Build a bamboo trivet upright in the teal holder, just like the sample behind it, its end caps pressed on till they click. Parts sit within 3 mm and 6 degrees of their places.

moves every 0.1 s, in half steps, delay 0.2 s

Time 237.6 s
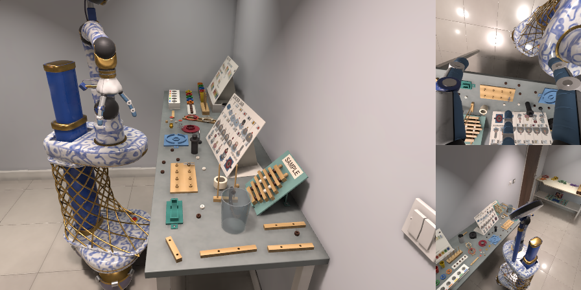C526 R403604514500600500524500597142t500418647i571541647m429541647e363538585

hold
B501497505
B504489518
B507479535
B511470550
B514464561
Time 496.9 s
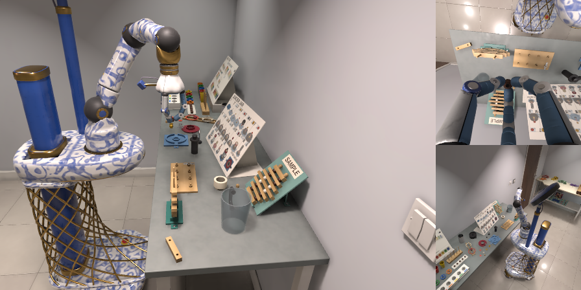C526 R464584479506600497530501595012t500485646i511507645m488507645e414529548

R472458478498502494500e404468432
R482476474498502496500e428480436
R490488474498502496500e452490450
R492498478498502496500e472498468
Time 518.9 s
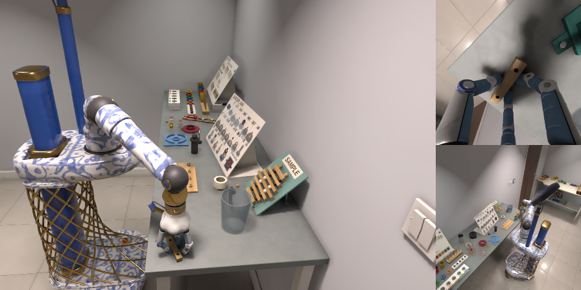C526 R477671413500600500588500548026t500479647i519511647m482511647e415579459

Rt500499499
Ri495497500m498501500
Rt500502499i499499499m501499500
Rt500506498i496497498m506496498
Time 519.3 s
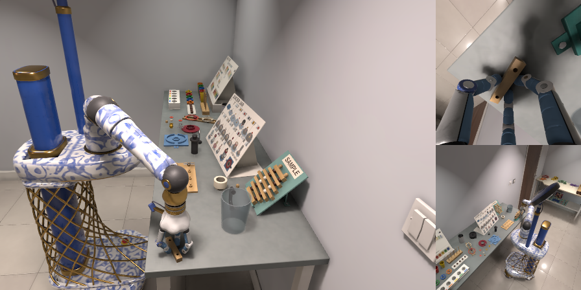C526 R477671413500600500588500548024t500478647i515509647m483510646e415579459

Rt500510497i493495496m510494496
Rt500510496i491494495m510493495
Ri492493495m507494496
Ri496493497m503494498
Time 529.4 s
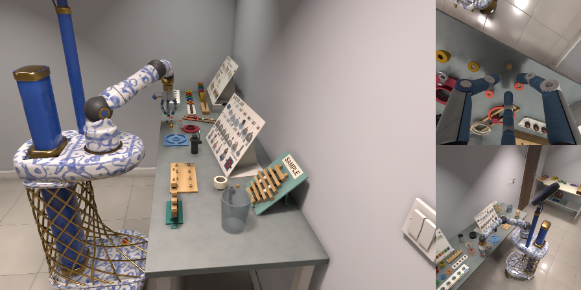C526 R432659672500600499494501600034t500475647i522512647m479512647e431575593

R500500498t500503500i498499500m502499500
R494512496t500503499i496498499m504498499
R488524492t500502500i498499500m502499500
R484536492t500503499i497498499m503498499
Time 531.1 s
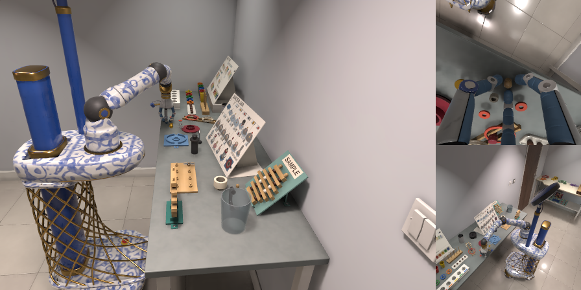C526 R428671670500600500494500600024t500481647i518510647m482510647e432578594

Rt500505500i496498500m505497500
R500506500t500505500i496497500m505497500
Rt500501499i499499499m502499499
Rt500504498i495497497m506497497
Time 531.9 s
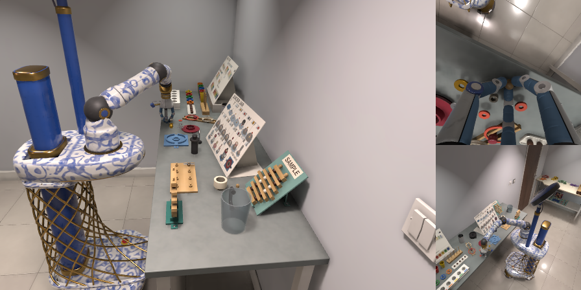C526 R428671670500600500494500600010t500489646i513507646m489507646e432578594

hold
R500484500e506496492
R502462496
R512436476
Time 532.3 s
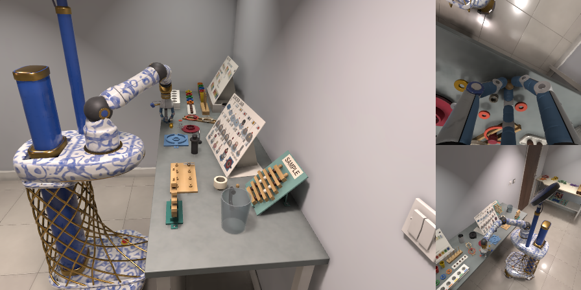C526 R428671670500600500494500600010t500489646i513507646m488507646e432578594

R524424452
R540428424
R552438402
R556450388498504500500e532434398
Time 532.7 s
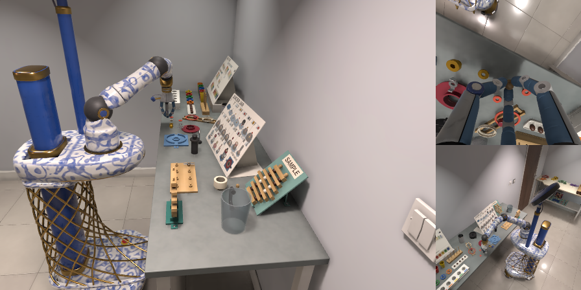C526 R432658664500600501494499600010t500489646i513507646m489507646e434570588

R558458384498506500500
R558462382498506502500
R558464382498504502500
R558466380498506502500e500454396
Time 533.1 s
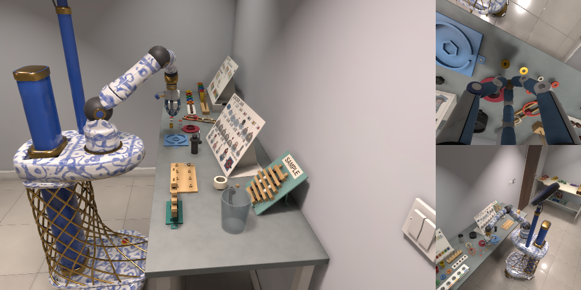C526 R443648641501600501496499600010t500489646i513507646m489507646e440555567

R556466380498508500500e492460398
R554466378496508500500
R554468378496508502500
R550468378498508502500
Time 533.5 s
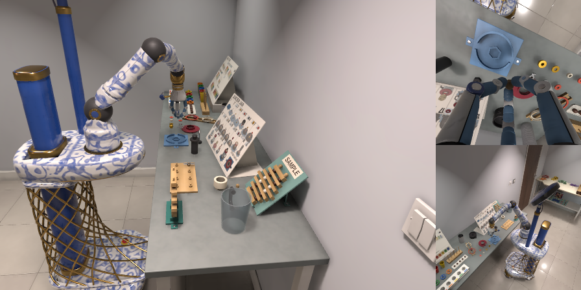C526 R455640616501600501501499600010t500489646i513507646m489507646e439545545

R550468376498510502500e462472414
R546470376498510500500e460476420
R546470376498510500500e458480426
R542472374498512502500
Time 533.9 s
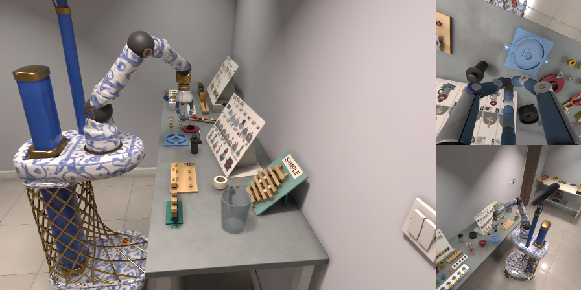C526 R465634590500600501508499600010t500489646i513507646m489507646e431538526

R538474374498512502500
R534474372498512500500
R530474374498512500500e454494450
R526478372498514500500e458498450
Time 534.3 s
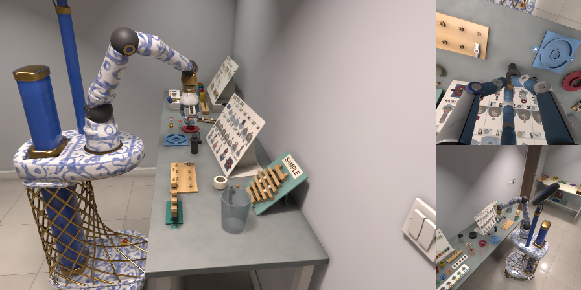C526 R473628564500600501515499599010t500489646i513507646m489507646e421534512

R521482368498512500500
R513484368498510500500
R509488370498510502500
R505490368498510500500e466508456
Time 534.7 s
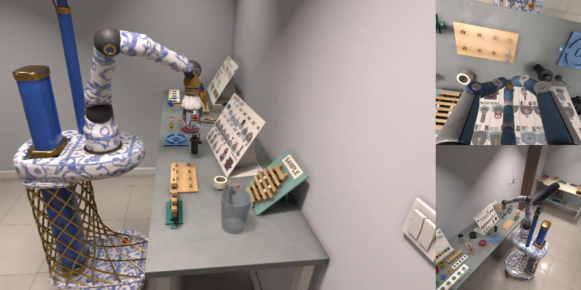C526 R478623533500600501525499597010t500489646i513507646m489507646e409533499

R501494366498510500500
R497494366498508500500
R495496368498508500500
R493498368498506500500
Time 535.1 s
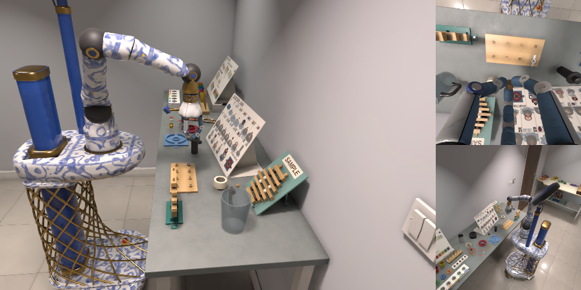C526 R479621508500600501531499595010t500489646i513507646m489507646e403534492

R489500366498506500500e480526456
R487502368e482530454
R485504370500504500500t500508496i489495495m510493494e486532456
R486504376e490530460
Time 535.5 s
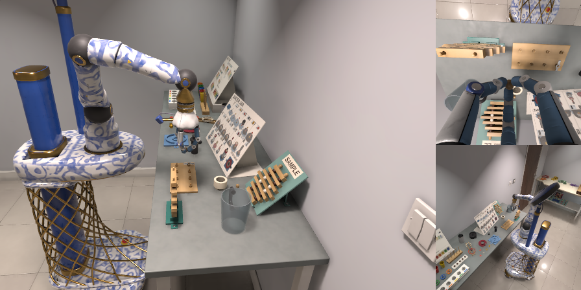C526 R476621476500600501535499594010t500489646i513507646m489507646e396540481

R486504386498502500500e494530464
R488502412e498524472
R492502440
R498500470
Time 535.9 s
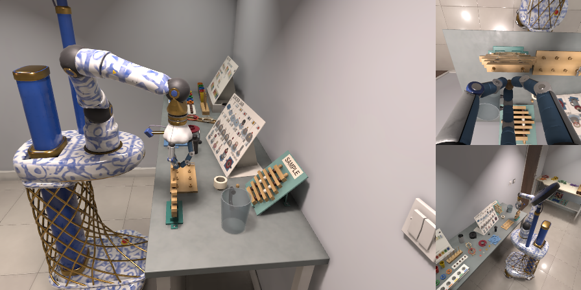C526 R473622455500600501537499593010t500489646i512508646m488506646e394545474

hold
hold
R500500502
hold
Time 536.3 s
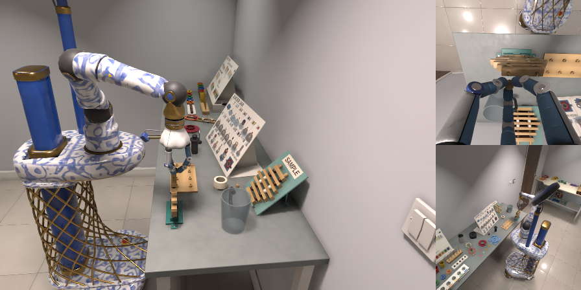C526 R472622449501600500537500593010t500489646i512508646m488506646e394547472

hold
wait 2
R492512498
R486524494
R490522494i490494495m511495495
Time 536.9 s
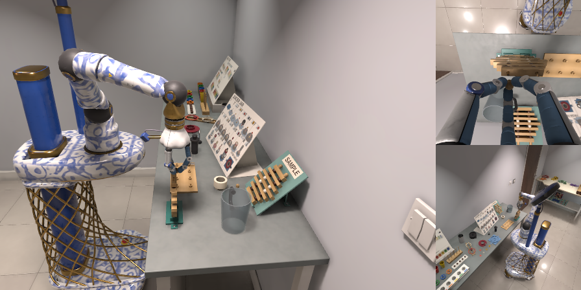C526 R472622449501600500537500593010t500489646i512508646m488506646e394547472

R498514498
R502510500
R504510500
R504508500
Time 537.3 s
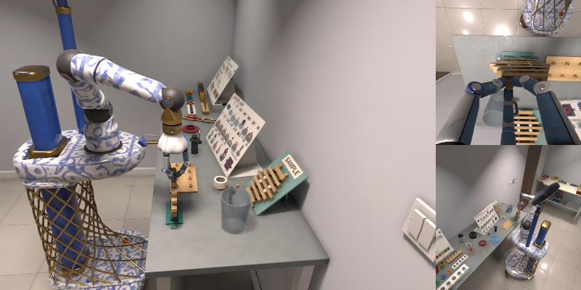C526 R471627448500600500537500593010t500489646i512507646m488507647e393548471

R502506502
R500504502
R498504500
hold
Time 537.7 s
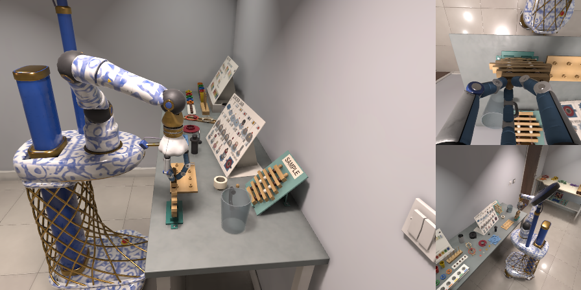C526 R471628449501600500537500593010t500489646i512507646m488507647e394549471

hold
R500500500
hold
Rt500506497i492495496m508495496
Rt500502499i497498499m503498499
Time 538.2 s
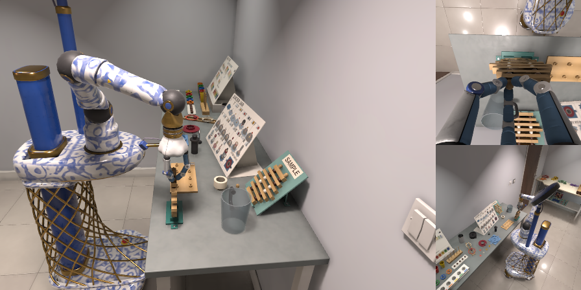C526 R471629448501600500537500593010t500489646i512507646m488507647e394549471

Rt500499500i501500500m499500500
Rt500499500i501501500m499501500
Rt500498500i502501500m498501500
Rt500498500i502501500m498501500
Rt500493500i505503500m495503500
Rt500493500
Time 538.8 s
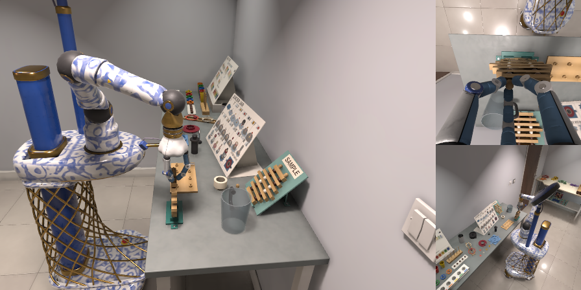C526 R471629448501600500537500593014t500487647i514508647m487508647e394549471

Ri502502500
hold
R500498500t500499500
R500488500
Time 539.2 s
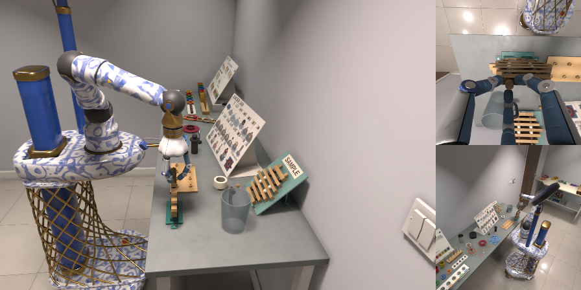C526 R471629448501600500537500593025t500480647i518511647m482510647e394549471

R500476500
R498472502
R498476502
R498486502
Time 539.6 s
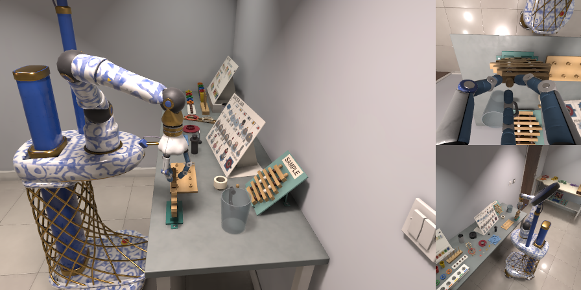C526 R471627448501600500537500593026t500479647i518511647m482511647e393548471

hold
hold
Rt500503500i498498500m503498500
Rt500505500i496497500m505497500
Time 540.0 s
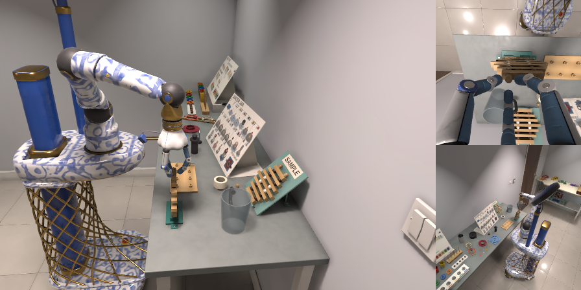C526 R471623449501600500537500593026t500479647i518511647m482511647e393547472

Rt500505500i496497500
Rt500505500i496497500m505497500
Rt500505500i495497500m505497499
Rt500505500i495497500m505497500
Rt500505500i495497500m505497500
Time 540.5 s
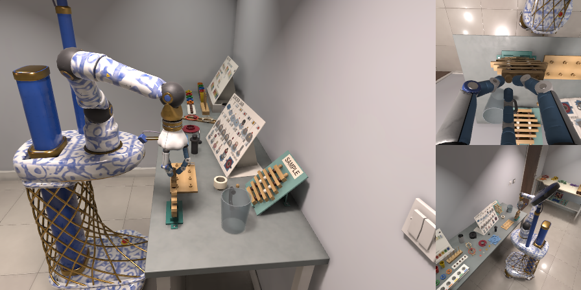C526 R471623449501600500537500593016t500485647i514508647m486508647e393547472

Rt500505500i495497500m505497500
Rt500505500i495497500m505497500
Rt500505500i495497500m505497500
Rt500503498i495498497m505497497
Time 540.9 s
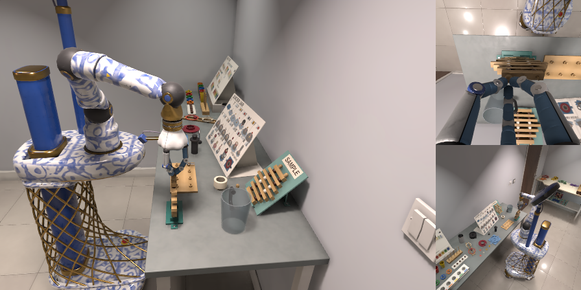C526 R471623449501600500537500593003t500491647i509505647m492505647e393547472

Rt500505497i493496496m507496496
Rt500506497i493496496m508496496
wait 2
R500508500m507496496
R500514500
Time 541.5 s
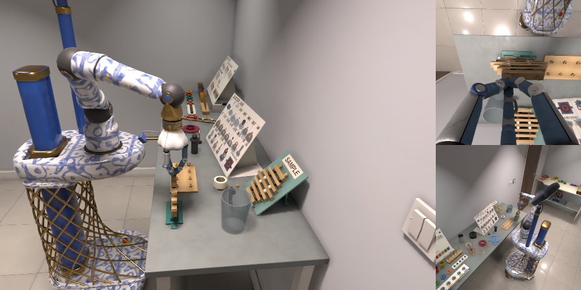C526 R471623449501600500537500593000t500493647i507504647m494504648e393547472

R500516500
R500514500
R500516498t500505498
R500516498t500507497i490495495m510494495
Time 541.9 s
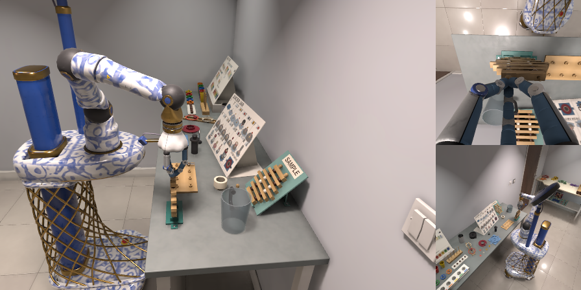C526 R471625449501600500537500593000t500493647i507504647m494504648e393547472

R500520498
R500524498
R500530496
R500534496e502516488
